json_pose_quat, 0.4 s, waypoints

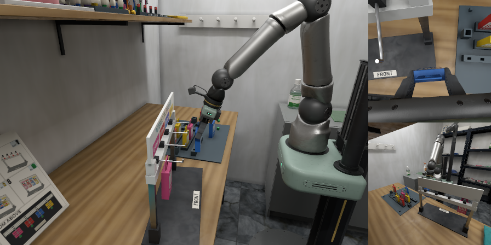R 468 163 184, 34 5 -94, 15 -99 0, 51. Base. Camera 306 994 573, 24 -89 -38, -96 -26 1
{"arm": {"position": [0.468, 0.163, 0.184], "rotation": [0.011, -0.982, -0.072, -0.173], "gripper": 0.051}, "base": [0.000, 0.000, 0.000]}

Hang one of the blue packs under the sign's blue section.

{"arm": {"position": [0.455, 0.296, 0.226], "rotation": [0.014, -0.978, -0.082, -0.190], "gripper": 0.047}}
